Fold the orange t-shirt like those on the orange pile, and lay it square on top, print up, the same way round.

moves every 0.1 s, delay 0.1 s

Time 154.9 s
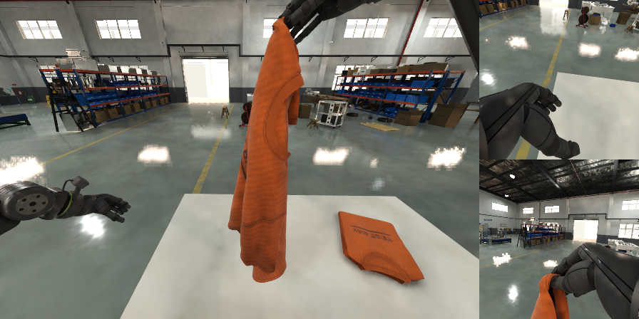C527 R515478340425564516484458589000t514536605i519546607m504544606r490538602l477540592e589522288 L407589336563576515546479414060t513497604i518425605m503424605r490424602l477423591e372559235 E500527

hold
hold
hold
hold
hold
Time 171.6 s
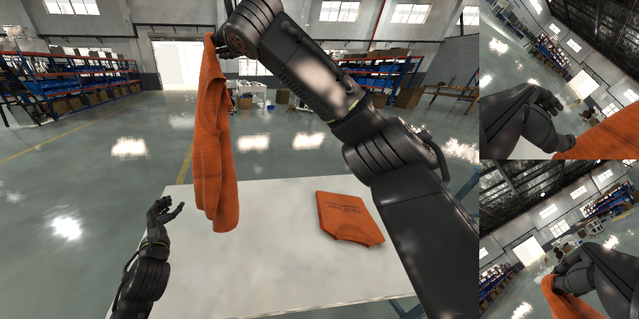C530 R484486373420516557555485582000t513536605i519546607m504544606r490538602l477540592e561531306 L450590338542500591591500458040t513487604i518434605m503434605r490434602l477432592e428633232 E495530

R506500499491493506500
R506500498491493506500
R506500498490493506500
R506500498490492506500
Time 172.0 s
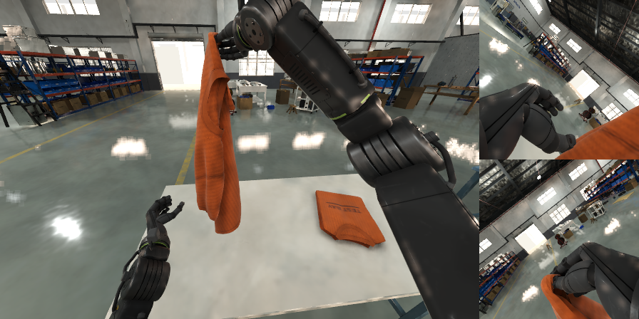C530 R486486373414516548548498588000t513537605i519546607m504544606r490538602l477540592e562531306 L450590338542500591591500458040t513487604i518434605m503434605r490434602l477432592e428633232 E495530

R505500499490492506500
R506500499490492506500
R505501499490493506500
R506501499490493506500
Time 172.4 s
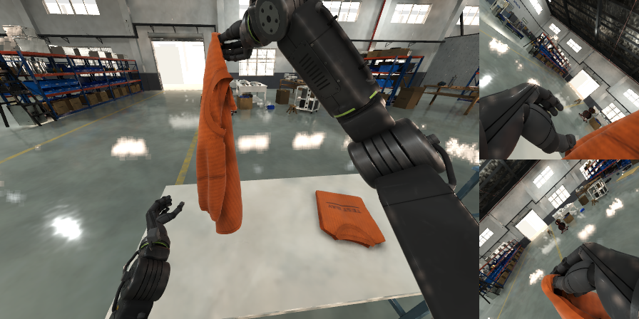C530 R488486372408515537539513591000t513537605i519546607m504544606r490538602l477540592e563531306 L450590338542500591591500458040t513487604i518434605m503434605r490434602l477432592e428633232 E495530

R505501498490493506500
R506500498490493507500
R505500498491492507500
R505501499491492506500
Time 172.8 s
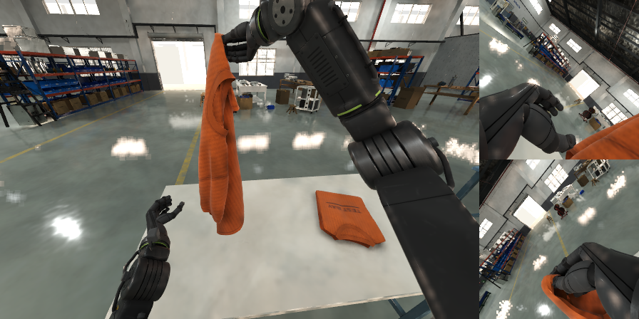C530 R489487372405512528530527592000t513537605i519546607m504544606r490538602l477540592e563532307 L450590338542500591591500458040t513487604i518434605m503434605r490434602l477432592e428633232 E495530

R505501499491493505500
R503500499493495504500
hold
R500499498
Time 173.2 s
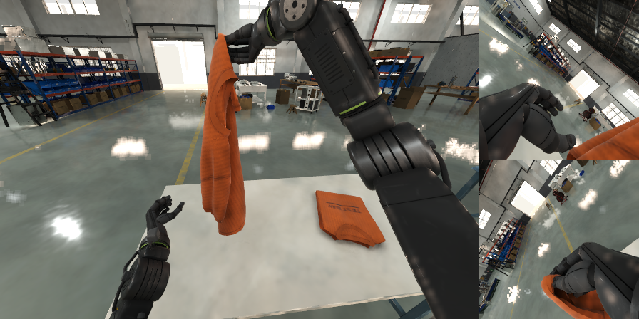C530 R491487372402508519521537590000t513537605i519546607m504544606r490538602l477540592e563533307 L450590338542500591591500458040t513487604i518434605m503434605r490434602l477432592e428633232 E495530

hold
hold
R501499498
hold
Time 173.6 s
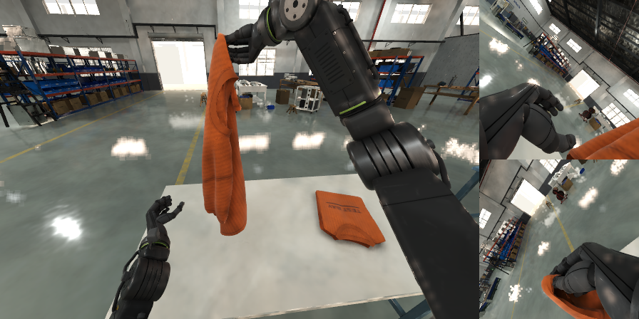C530 R491487372402508519520538590000t513537605i519546607m504544606r490538602l477540592e563533307 L450590338542500591591500458040t513487604i518434605m503434605r490434602l477432592e428633232 E495530

hold
hold
hold
hold
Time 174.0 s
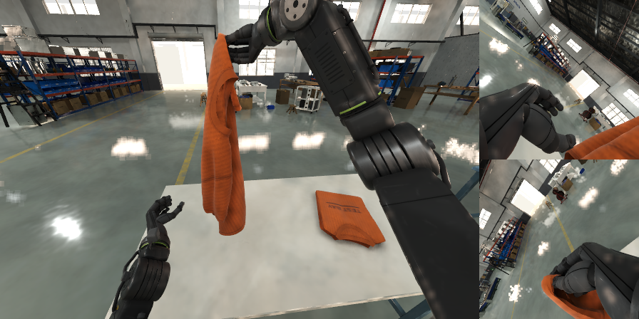C530 R491487372402508519520538590000t513537605i519546607m504544606r490538602l477540592e563533307 L450590338542500591591500458040t513487604i518434605m503434605r490434602l477432592e428633232 E495530

hold
hold
hold
hold
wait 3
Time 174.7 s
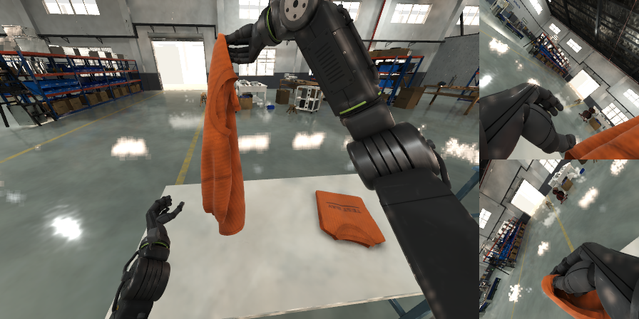C530 R491487372402508519520538590000t513537605i519546607m504544606r490538602l477540592e563533307 L450590338542500591591500458040t513487604i518434605m503434605r490434602l477432592e428633232 E495530

hold
hold
hold
hold
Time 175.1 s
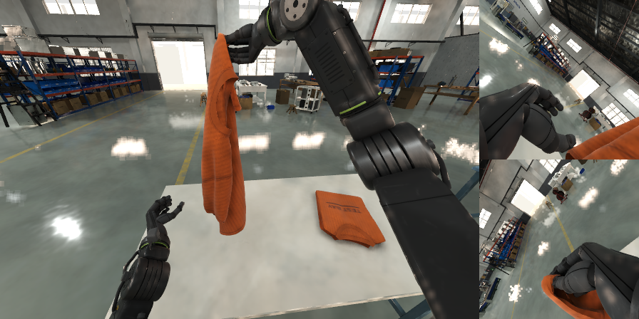C530 R491487372402508519520538590000t513537605i519546607m504544606r490538602l477540592e563533307 L450590338542500591591500458040t513487604i518434605m503434605r490434602l477432592e428633232 E495530

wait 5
R500497498 L500498499
R500491498e501490500 L500491499e498491501
R500482498e502482500 L500482498e498482500
R501475498e501475500 L500475498e499474500
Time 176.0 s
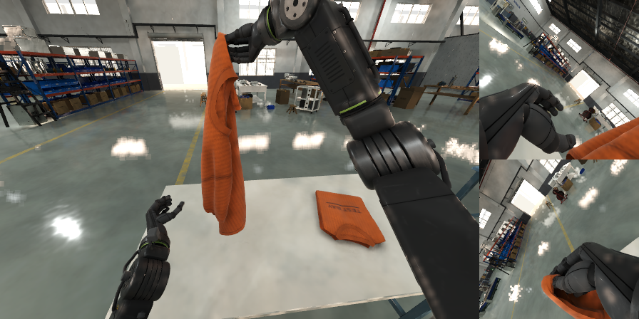C530 R491487372402508519520538590000t513537605i519546607m504544606r490538602l477540592e563532307 L450589338542500591591500458040t513487604i518434605m503434605r490434602l477432592e428633232 E495530

R501473497e500474500 L501474498e500473500
R501476497e500477500 L501476498e500476500
R500484498e500485500 L500484499e500484501
R500493499 Le500493501
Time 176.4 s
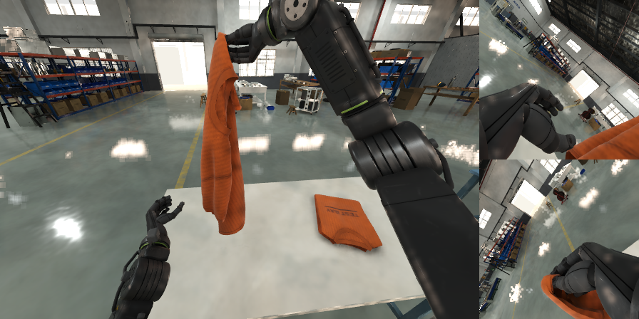C530 R491487372402508519520538590000t513537605i519546607m504544606r490538602l477540592e563532307 L450590338542500591591500458040t513487604i518434605m503434605r490434602l477432592e428633232 E495530

hold
hold
hold
hold
